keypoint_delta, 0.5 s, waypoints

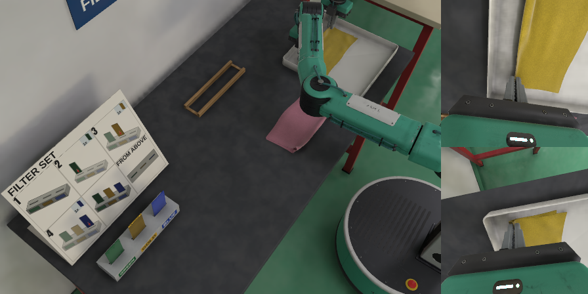R 432 1240 1409, 0 100 0, 80 0 -61, 3. L 298 1240 1230, 0 100 -1, 80 0 -61, 2. Base. Camera 1267, 0 83 56, 100 0 0

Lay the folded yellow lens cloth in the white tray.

R497501502496501504503501498 L498502502503500497496500503
